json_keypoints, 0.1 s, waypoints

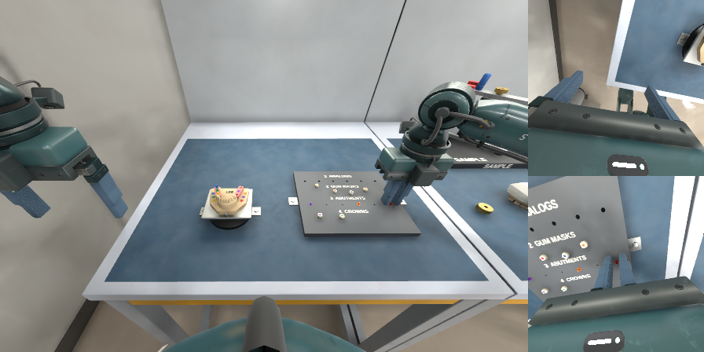R 424 -284 26, -1 0 -100, 1 -100 0, 13. L 311 277 124, 0 0 -100, 0 -100 0, 110. Base. Head 0 40. Camera 114 0 351, 77 0 -64, 0 -100 0
{"right": {"points": [425.2, -284.6, 145.6, 424.1, -267.8, 25.7, 424.3, -300.8, 25.6]}, "left": {"points": [311.3, 276.7, 243.9, 311.3, 211.7, 123.9, 311.3, 341.7, 123.9]}, "base": [0.0, 0.0, 0.000], "head": [0.001, 0.697]}

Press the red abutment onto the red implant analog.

{"right": {"points": [425.2, -284.6, 146.6, 424.1, -274.3, 26.6, 424.2, -294.3, 26.5]}, "left": {"points": [311.1, 276.9, 243.9, 311.2, 211.8, 123.9, 311.1, 341.8, 123.9]}, "base": [-0.1, 0.0, 0.000], "head": [0.005, 0.698]}
